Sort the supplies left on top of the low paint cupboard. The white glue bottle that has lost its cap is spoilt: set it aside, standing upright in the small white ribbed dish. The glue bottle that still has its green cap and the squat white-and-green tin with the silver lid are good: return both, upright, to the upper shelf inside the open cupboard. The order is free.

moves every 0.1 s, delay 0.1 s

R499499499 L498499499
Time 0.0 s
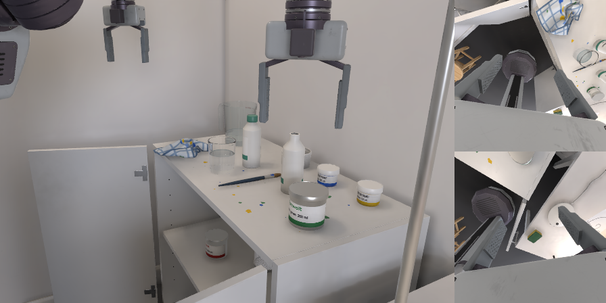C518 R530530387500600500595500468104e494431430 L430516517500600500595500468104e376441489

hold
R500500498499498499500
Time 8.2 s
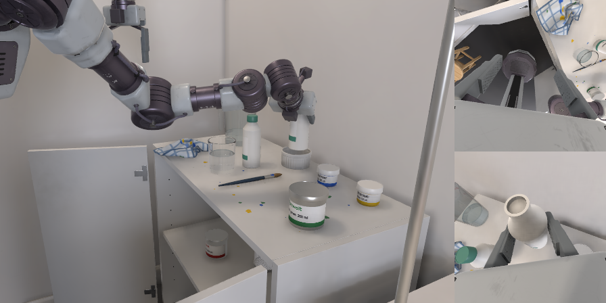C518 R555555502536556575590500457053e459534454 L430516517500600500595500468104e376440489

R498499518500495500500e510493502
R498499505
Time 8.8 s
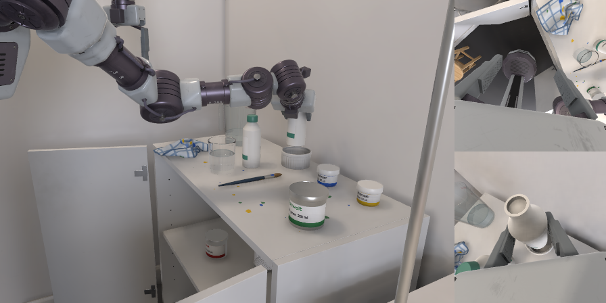C518 R555556512529556577594500465053e463531455 L430516517500600500595500468104e376441489

R503521500
R502529499
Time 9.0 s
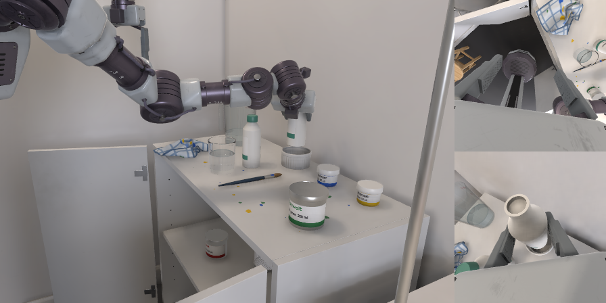C518 R555557512529556577594500465053e463531455 L430516517500600500595500468104e376441489

R500527499
R498521498
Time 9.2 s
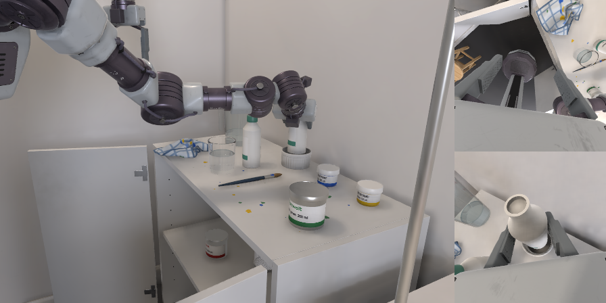C518 R556564512529556577594500465053e464532453 L430516517500600500595500468104e376441489

R498513498
R498505498
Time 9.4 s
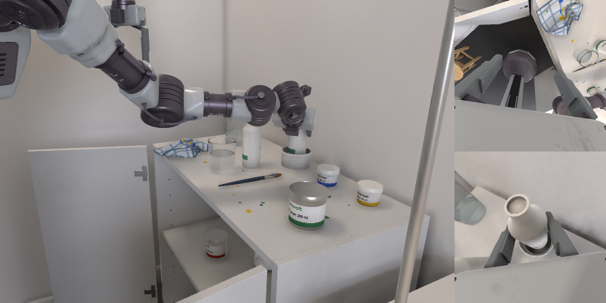C518 R556569512529556578594500465053e464533452 L430516517500600500595500468104e376441489

R499500499500500500533
hold
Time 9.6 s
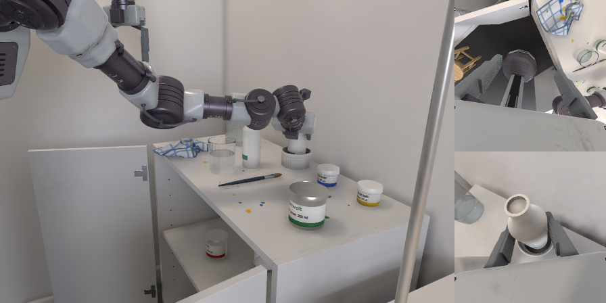C518 R556571512529556578593500464053e464534452 L430516517500600500595500468104e376441489

hold
hold
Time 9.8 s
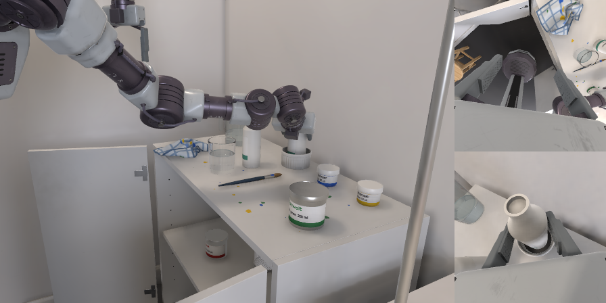C518 R556571512529556577593500465062e464534452 L430516517500600500595500468104e376441489

hold
hold
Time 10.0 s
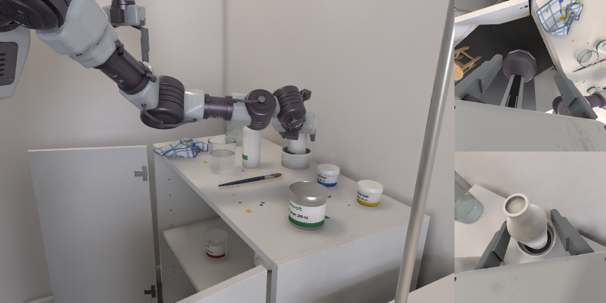C518 R556571512529556577593500465079e464534452 L430516517500600500595500468104e376441489

hold
hold
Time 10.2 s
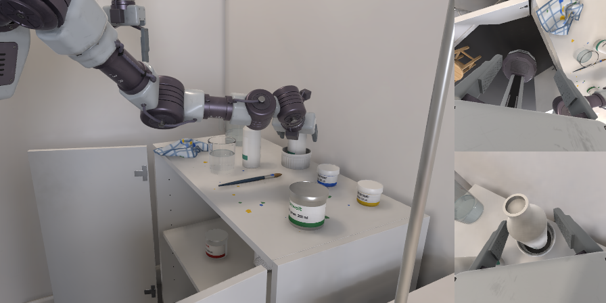C518 R556571512529556577593500465086e464534452 L430516517500600500595500468104e376441489

hold
Re505507490
Re508513484
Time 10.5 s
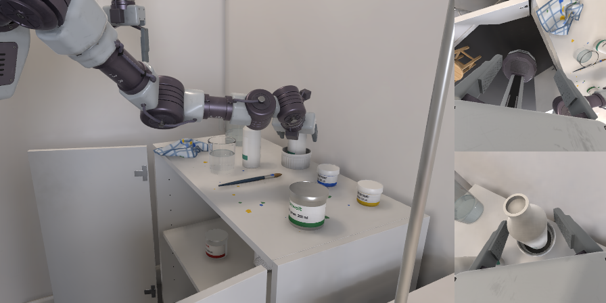C518 R556571512529556577593500465086e464534452 L430516517500600500595500468104e376441489

Re510515481
Re511514481
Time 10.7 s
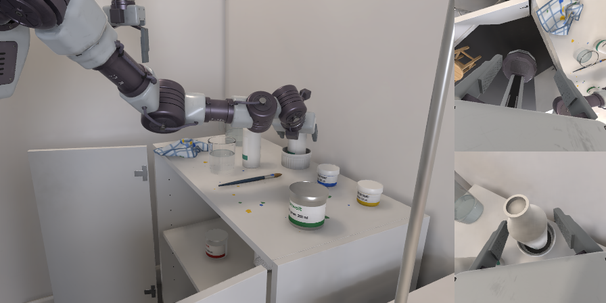C518 R556571512529556577593500464086e465536449 L430516517500600500595500468104e376440489

Re513512480
R496495494501499500518e508509485
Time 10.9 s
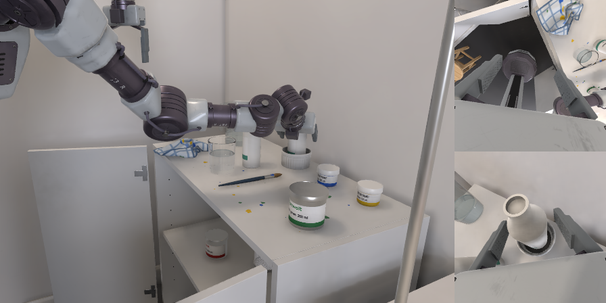C518 R556571512530556577593500464086e467539445 L430516517500600500595500468104e376441489

R493488485e499505495
R490480474500501499500e490501505
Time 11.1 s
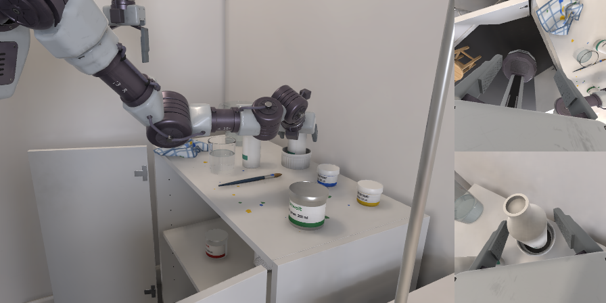C518 R556571511529556577593500465086e468542442 L430516517500600500595500468104e376441489

R487475464499503500500
R488476459498507501500
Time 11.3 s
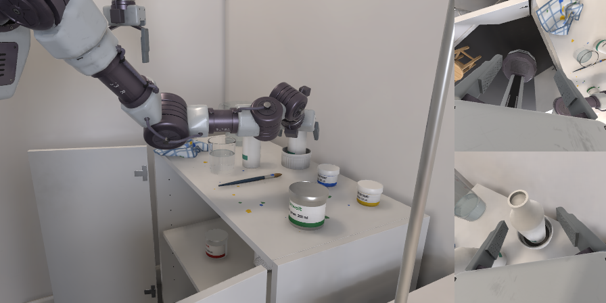C518 R554567506530556577593500464101e466542443 L430516517500600500595500468104e376441489

R492483460496512502500
R497491466495515503500
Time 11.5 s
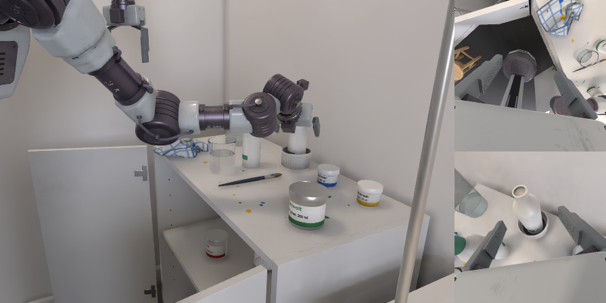C518 R552562498533557575592499460104e462541446 L430516517500600500595500468104e376440489

R500496470495517504500
R501498472495518503500
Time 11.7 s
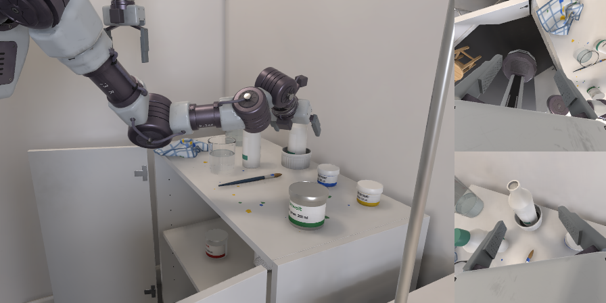C518 R551560491540561569587500450104e458544444 L430516517500600500595500468104e376441489

R500500472496519503500
R496500468498518502500
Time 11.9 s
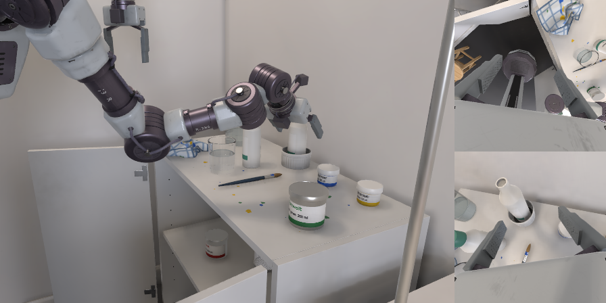C518 R552560485547564561580500439104e457551437 L430516517500600500595500468104e377441489

R493498462499519501500
R490496456500518499500
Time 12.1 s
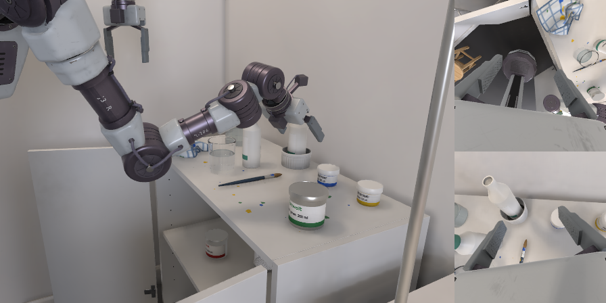C518 R551560479553566553571500429104e457557426 L430516517500600500595500468104e376441489

R487495450501517498500
R485494447502514497500
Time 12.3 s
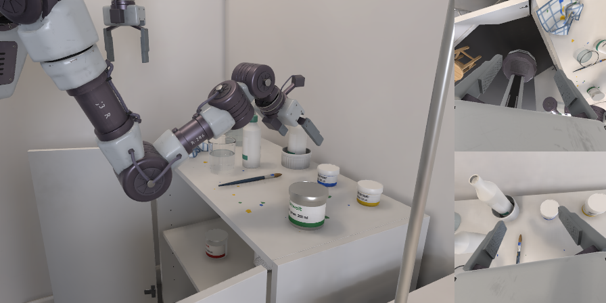C518 R549560470560566545560500420104e459562412 L430516517500600500595500468104e376441489

R484495446503512496500
R483497447503510496500
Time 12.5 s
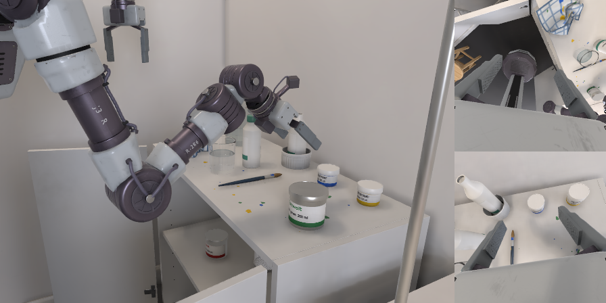C518 R546559460565565539552500414104e460564397 L430516517500600500595500468104e376441489

R482499447502508495500
R485501454501506496500
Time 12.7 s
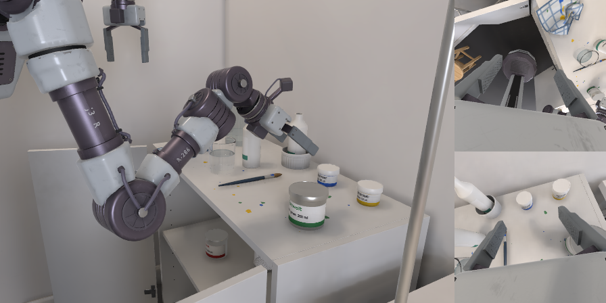C518 R543558449570562536545500411104e460565381 L430516517500600500595500468104e376441489

R490502469501503497500
R494503480e500490469
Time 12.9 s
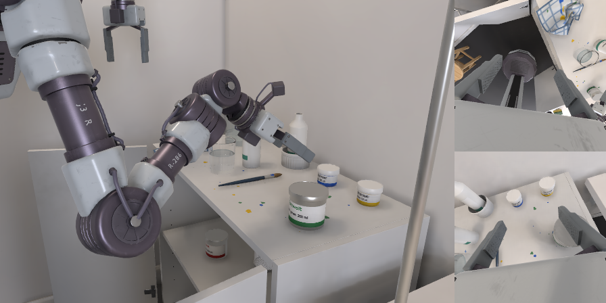C518 R539559439573559533541500409104e461561364 L430516517500600500595500468104e377441489

R496502485500501498500e495495481
R496500485500501498500e460519521
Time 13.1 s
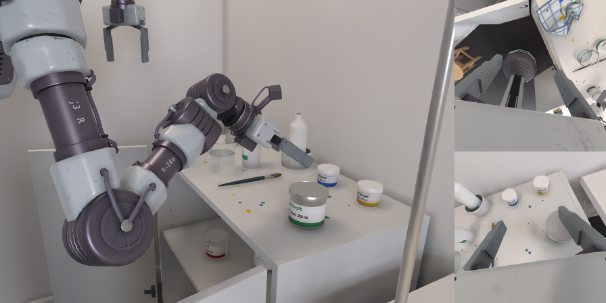C518 R538560435574558533540500408104e460559357 L430516517500600500595500468104e377441489

R493503484e442528540
R490506484500501499500e459513516
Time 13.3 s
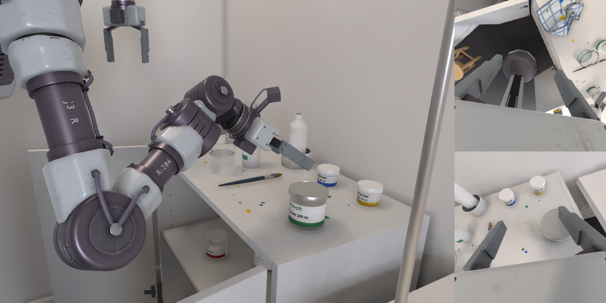C518 R538560432575557532539500408104e455562358 L430516517500600500595500468104e377441489

R490509474500500498500e486488461
R488517460501500498500e484477437
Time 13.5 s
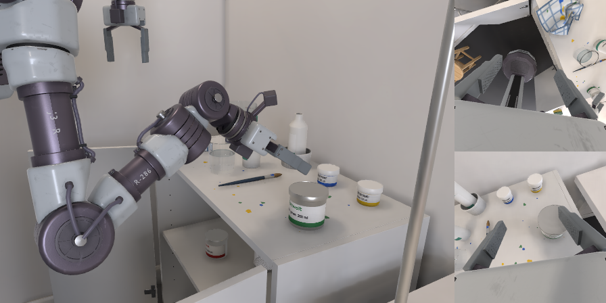C518 R535561430576557532539500408104e445565363 L430516517500600500595500468104e377441489

R487520457502499498500
R487520465501498499500
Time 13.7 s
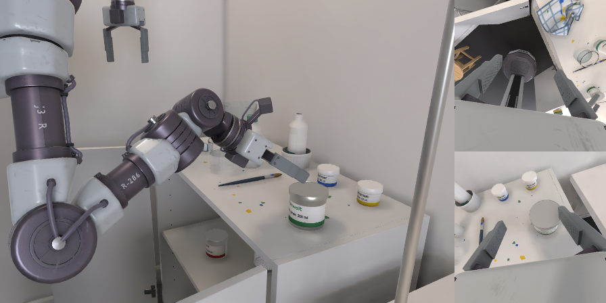C518 R533565422577556532539499408104e442560350 L430516517500600500595500468104e377441489

R491513480500498499500
hold
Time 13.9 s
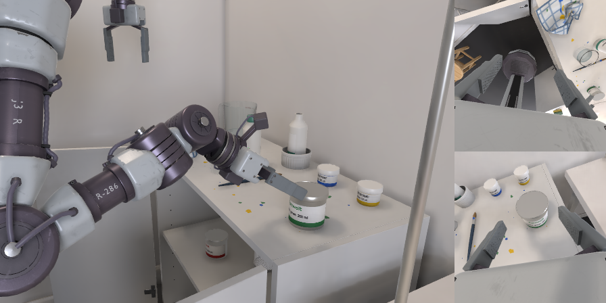C518 R531569414577555534540500408104e436556341 L430516516500600500595500468104e377441489

hold
hold
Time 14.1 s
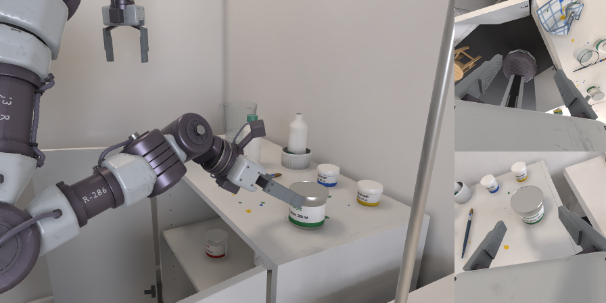C518 R530570413577554534541500409104e433555339 L429516517500600500595500468104e377441489

hold
R505505505499499501500
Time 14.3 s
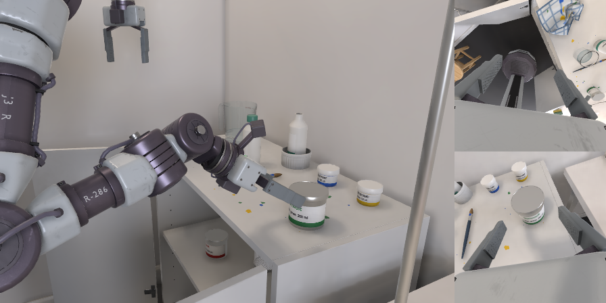C518 R530571413577554534541500409104e434555339 L430516517500600500595500468104e377441489

R512511512499498503500
R522517515499497502500
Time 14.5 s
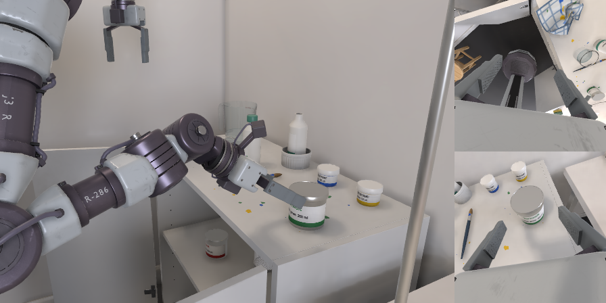C518 R530571413576555534541500409104e435555339 L430516517500600500595500468104e377441489

R529521512500496501500
R529521511
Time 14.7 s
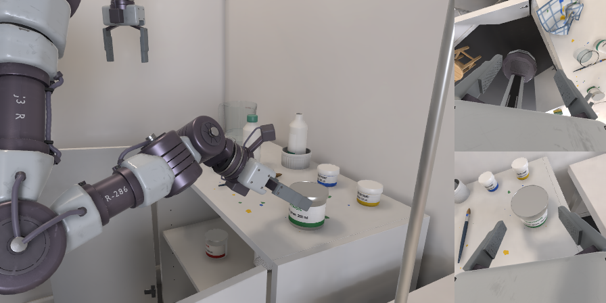C518 R535575417574557535543500410104e442555340 L430516517500600500595500468104e377441489

R525518511
R518514509
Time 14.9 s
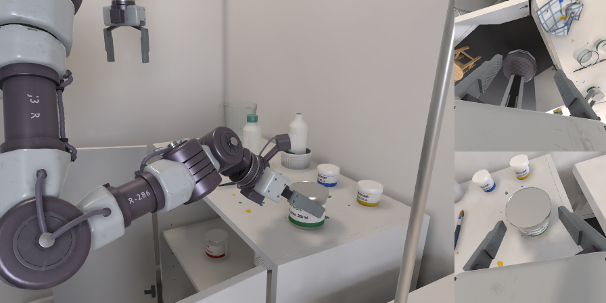C518 R542580419573557537545500411104e447555341 L430516517500600500595500468104e377441489

R513510507500500500460
R507505504500500500460
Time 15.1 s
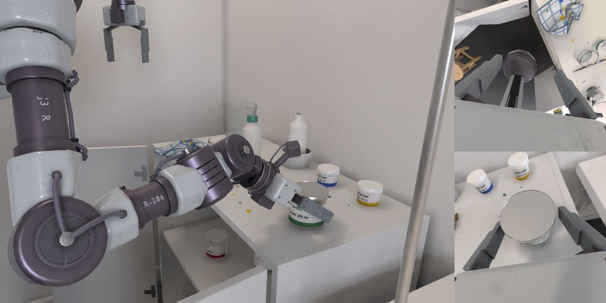C518 R546583421573557537545500411104e450556345 L430516517500600500595500468104e377441489

R503501501500500500460
R500500500500500500460
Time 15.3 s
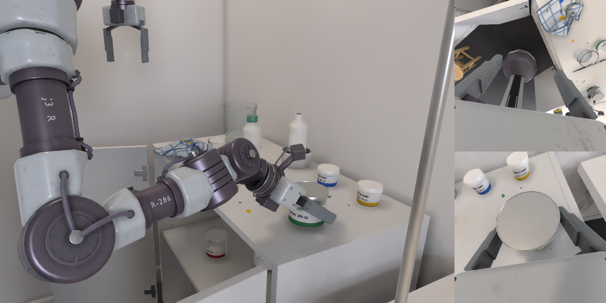C518 R548585422573557537545500411096e452557346 L430516517500600500595500468104e377441489

R499499500500500499460
R499499500500500499460
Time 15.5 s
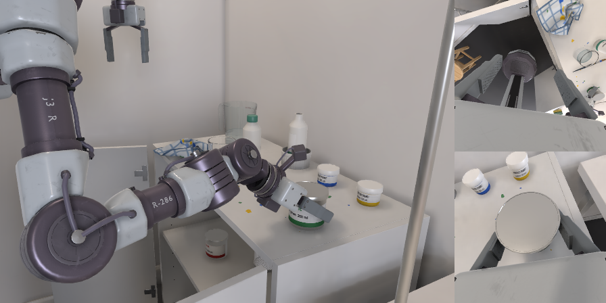C518 R549585422573557537545500411078e452557346 L430516517500600500595500468104e377441489

R499499499500500500490
R499499499500500500490
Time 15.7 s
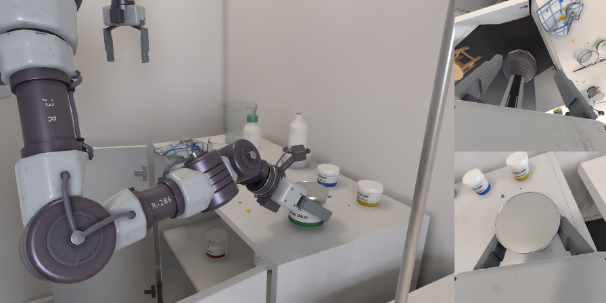C518 R549585422574556537545500411075e452557346 L430516517500600500595500468104e377441489

R499499499500500500490
hold
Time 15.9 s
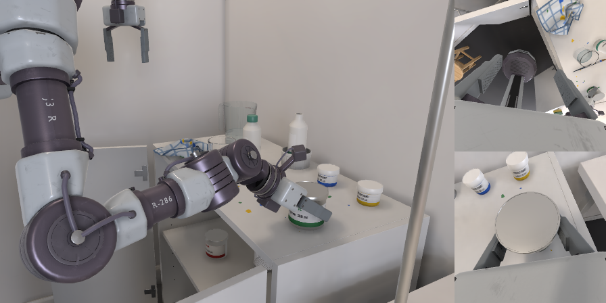C518 R549585422573557537545500411075e452557346 L430516517500600500595500468104e377441489

hold
hold
R489488501500497500500
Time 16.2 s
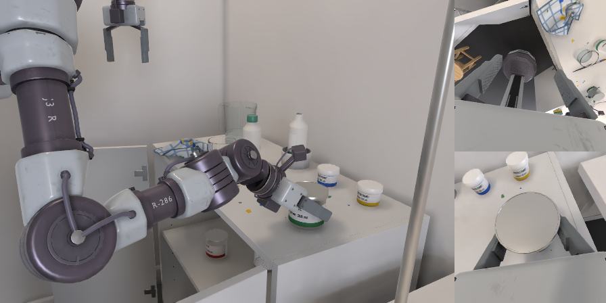C518 R549585422573557537545500411075e452557346 L430516517500600500595500468104e377441489

R478478502500494500500
R463474504500490499500
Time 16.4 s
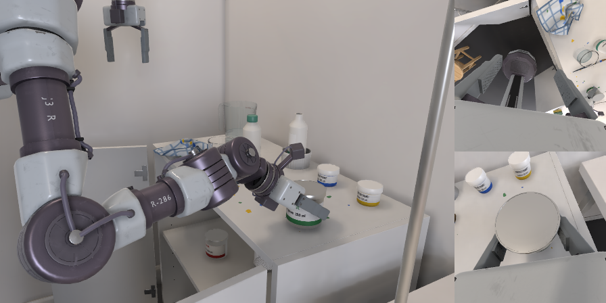C518 R546583423572557539548500412075e452556345 L430516517500600500595500468104e377441489

R451478505500486499500
R443484507500484500500
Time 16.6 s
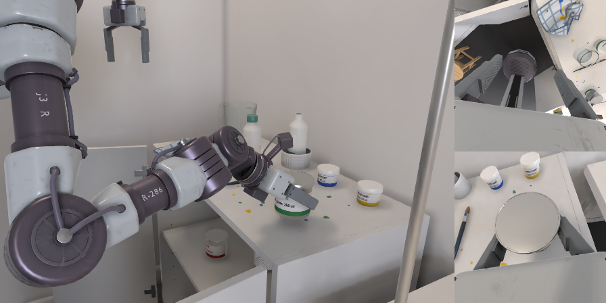C518 R538578424569557544554500416075e451554341 L430516517500600500595500468104e377441489

R441489508501483500500
R441495509501482500500
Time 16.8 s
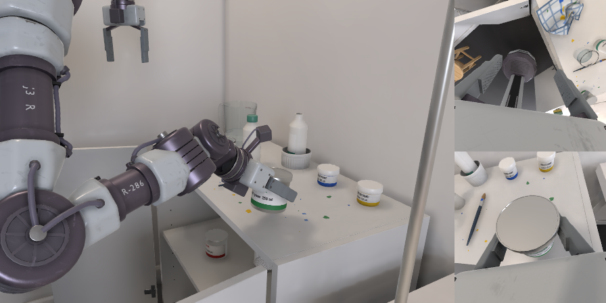C518 R526575425564557552563500422075e447550334 L430516517500600500595500468104e376441489

R440499510500481500500
R440503511500480500500
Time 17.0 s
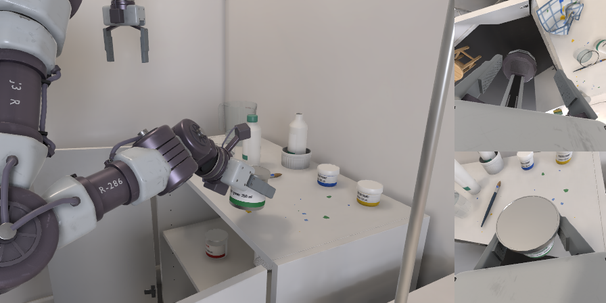C518 R515575427557557560572500431075e443547330 L430516517500600500595500468104e377441489

R440506512501480500500
R441510513501480500500
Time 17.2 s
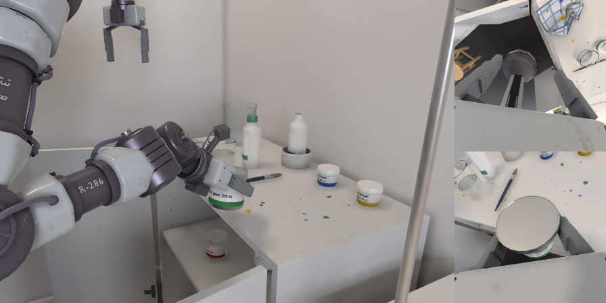C518 R503576430548557567581500442075e438545326 L430516517500600500595500468104e377441489

R444516514500480500500
R449523517500480500500
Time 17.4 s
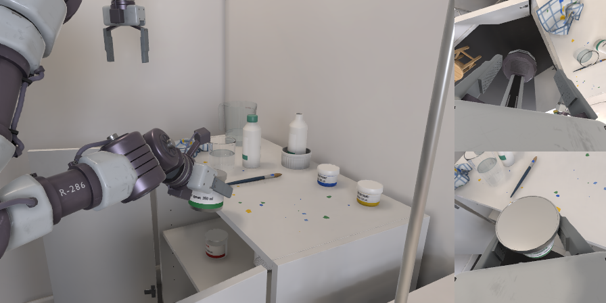C518 R491579432539557573588500453075e433543325 L430516517500600500595500468104e377441489

R454531519500481500500
R463537522501483500500
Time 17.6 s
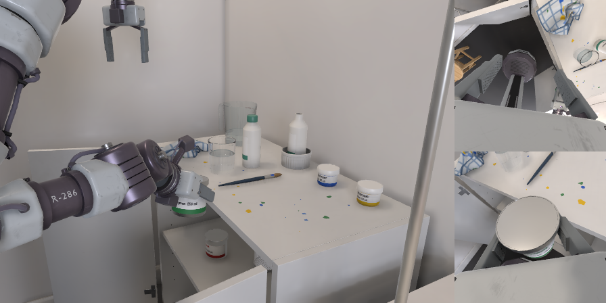C518 R482584436528557577594500466075e430543325 L430516517500600500595500468104e377441489

R470542524501485500500
R478545525500487500500
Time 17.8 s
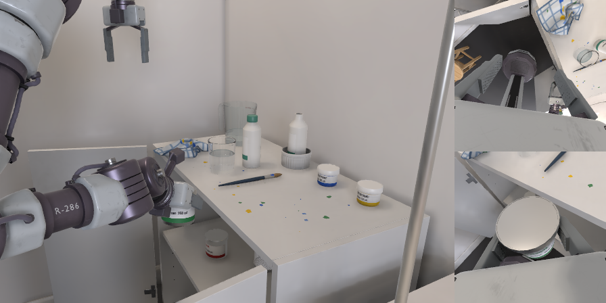C518 R475593441519556580597500477075e429546328 L430516517500600500595500468104e377441489

R483547525499489500500
R488546525500492500500
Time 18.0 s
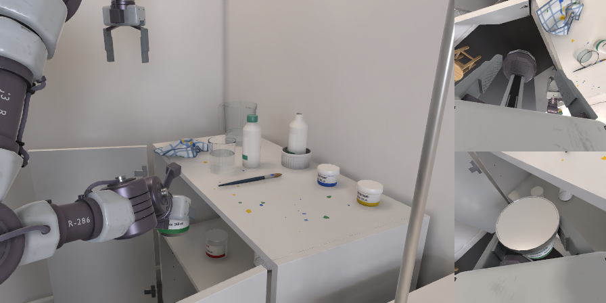C518 R471603446512556582599500486075e430550333 L430516517500600500595500468104e377441489

R490546526500494500500
R491546527
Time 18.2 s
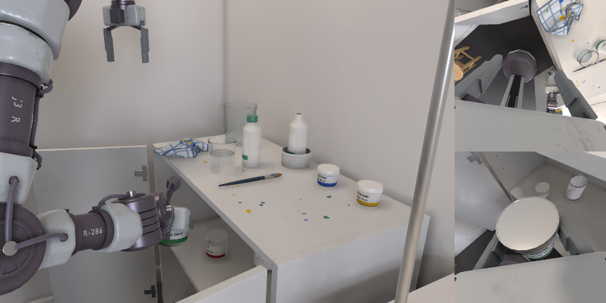C518 R469613452507556582600500491075e432555339 L430516517500600500595500468104e377441489

R493545528499498500500
R493544528
